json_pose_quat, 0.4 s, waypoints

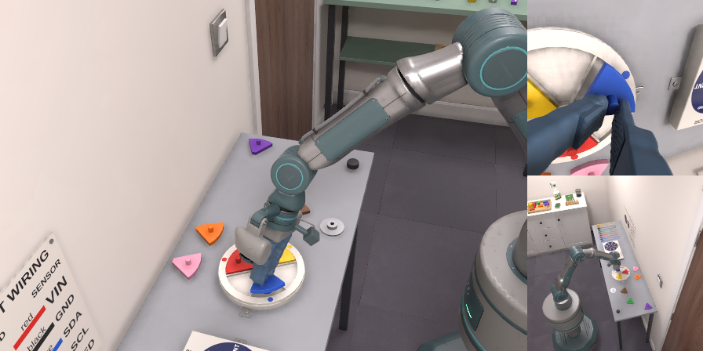R 629 162 57, 26 28 -92, 36 86 36, 10. Camera 465 822 910, 16 -74 -65, -98 -18 -4
{"arm": {"position": [0.629, 0.162, 0.057], "rotation": [0.098, 0.204, 0.959, 0.169], "gripper": 0.010}}

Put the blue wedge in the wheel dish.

{"arm": {"position": [0.629, 0.159, 0.056], "rotation": [0.099, 0.204, 0.959, 0.169], "gripper": 0.006}}
